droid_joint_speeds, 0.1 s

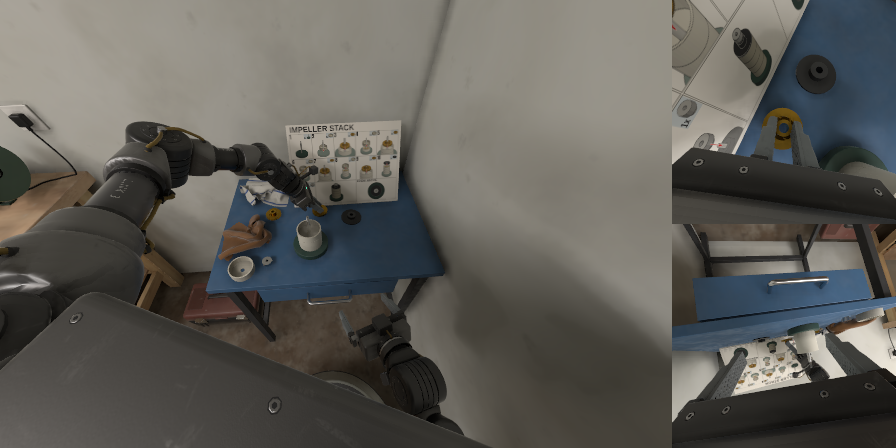R joints -24 0 -32 130 -5 -49 -13, 346 19 870, 67 57 -47, -65 76 0, 110. L joints 84 37 -117 72 -27 14 -103, 668 267 847, 31 -44 -84, -82 -57 0, 21. Torso joints 766. Base. Head 18 50. Camera 124 24 1457, 61 20 -77, 31 -95 0

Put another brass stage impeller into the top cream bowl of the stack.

[0.01, 0.01, 0.00, 0.00, -0.01, 0.00, 0.02, 0.00, 0.32, 0.21, 0.18, 0.58, -0.35, -0.48, 0.59, 0.86, 0.000, 0.000, 0.000, 0.00, 0.00, 0.00]
